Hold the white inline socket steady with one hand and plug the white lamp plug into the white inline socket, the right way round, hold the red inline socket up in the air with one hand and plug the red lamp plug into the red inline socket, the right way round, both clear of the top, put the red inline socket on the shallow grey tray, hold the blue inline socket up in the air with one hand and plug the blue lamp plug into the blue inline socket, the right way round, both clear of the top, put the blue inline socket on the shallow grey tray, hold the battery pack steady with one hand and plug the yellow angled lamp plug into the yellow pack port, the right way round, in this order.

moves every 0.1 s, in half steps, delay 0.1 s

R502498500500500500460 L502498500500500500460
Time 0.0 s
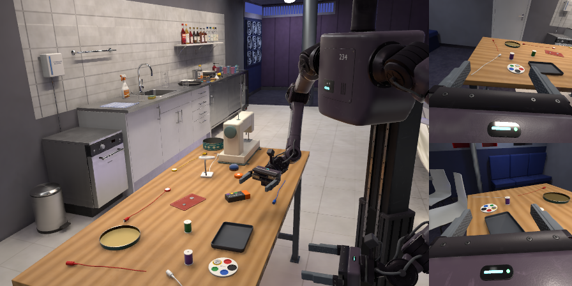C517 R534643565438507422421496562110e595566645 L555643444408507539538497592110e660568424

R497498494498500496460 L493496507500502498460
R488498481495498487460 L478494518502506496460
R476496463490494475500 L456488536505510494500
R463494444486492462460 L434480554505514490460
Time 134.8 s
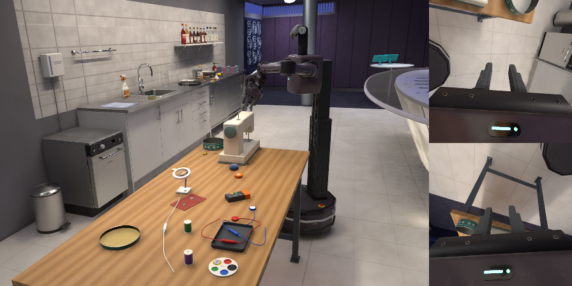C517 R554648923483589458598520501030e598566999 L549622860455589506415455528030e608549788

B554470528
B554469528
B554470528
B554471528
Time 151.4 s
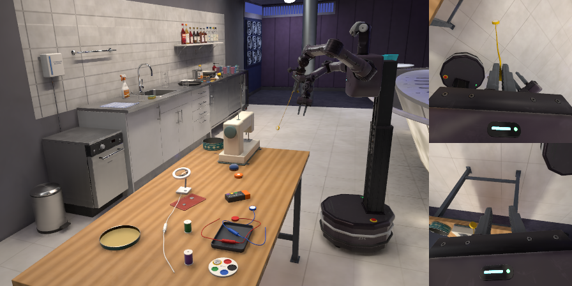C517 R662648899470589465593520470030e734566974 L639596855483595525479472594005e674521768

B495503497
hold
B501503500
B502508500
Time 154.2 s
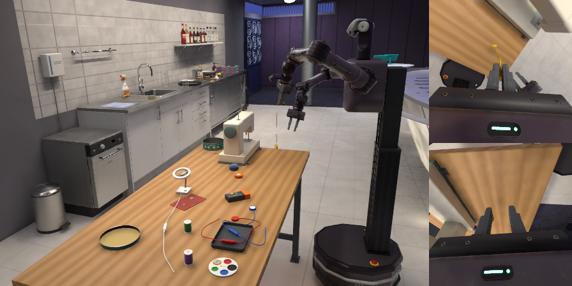C517 R616648783467589468590520462030e695566851 L589596742485595526487472595005e616521651

B512570493
B512570494
B512568494
B512567493
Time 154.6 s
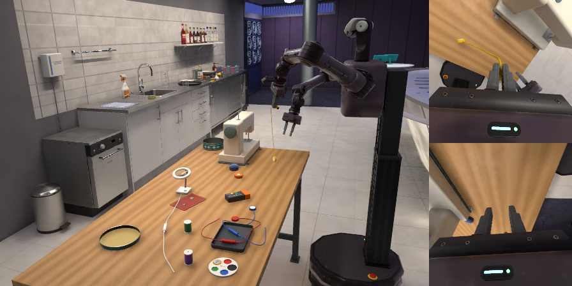C517 R604648756467589469589520460030e684566823 L576596716486595527489472595005e601521625

B511565494
B510563494
B510561494
B510559494
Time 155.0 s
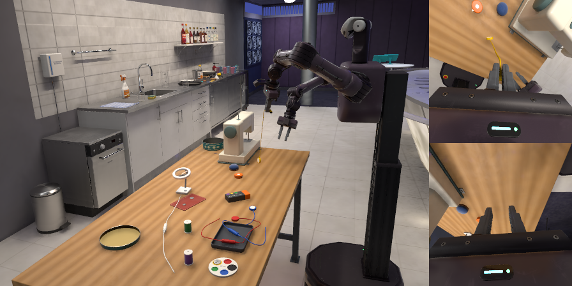C517 R592648732466589469589520458030e673566797 L563596692486595527491472596005e586521601

B510557495
B509554495
B509551495
B508547496
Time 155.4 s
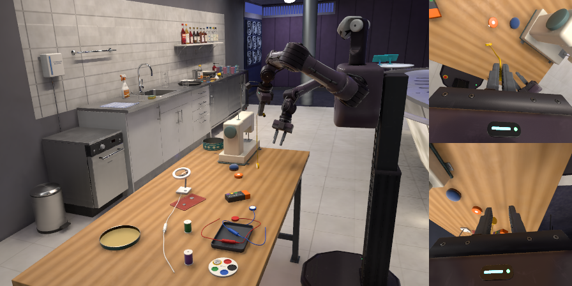C517 R581648712466589470588520457030e663566775 L552596672487595527492472596005e573521580

B507544496
B507541496
B507537496
B506533497
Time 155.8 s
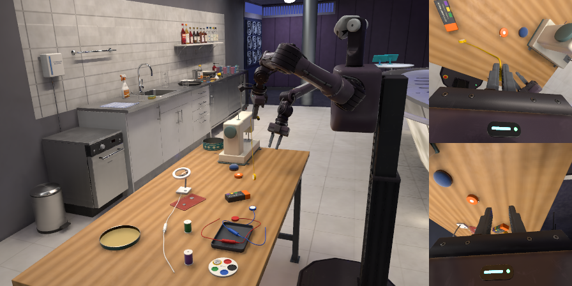C517 R573648696465589471587520456030e656566759 L543596657487595527494472596005e563521565

B505529498
B504524498
B503520498
B502516498
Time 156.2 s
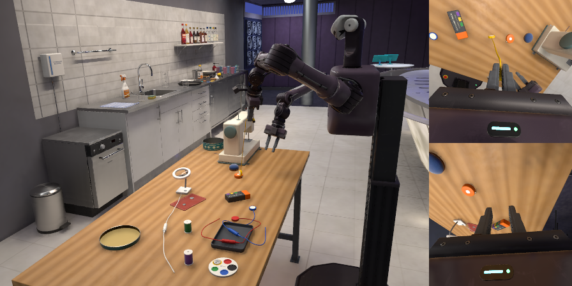C517 R568648687465589471587520455030e651566749 L538596648487595527494472596005e557521556

B502512499
B502507499
B501503500
hold
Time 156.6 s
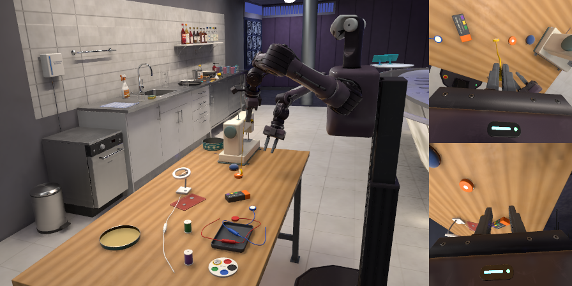C517 R566648684465589471587520455030e650566746 L536596645487595527494472596005e555521553

hold
hold
hold
hold
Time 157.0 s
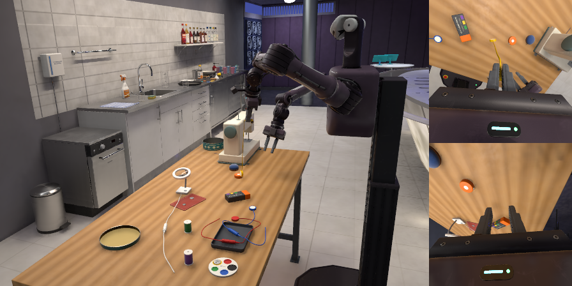C517 R566648684465589471587520455030e650566746 L536596646487595527494472596005e555521553

hold
hold
hold
hold
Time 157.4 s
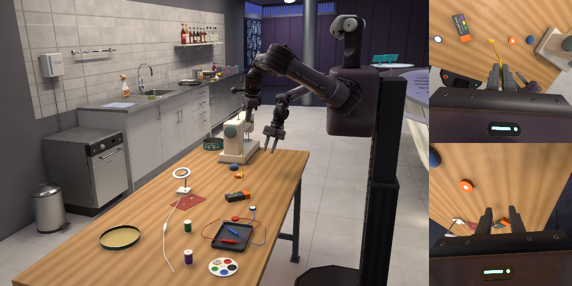C517 R566649684465589471587520455030e650566746 L536596646487595527494472596005e555521553

hold
hold
hold
hold
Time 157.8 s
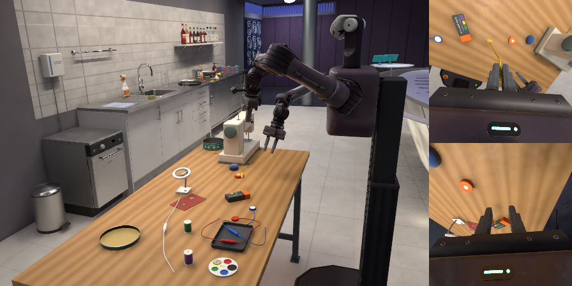C517 R566648684465589471587520455030e650566746 L536596646487595527494472596005e555521553

hold
hold
hold
hold
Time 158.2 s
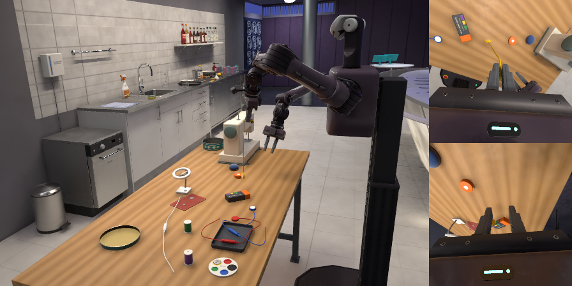C517 R566648684465589471587520455030e650566746 L536596646487595527494472596005e555521553

hold
hold
hold
hold
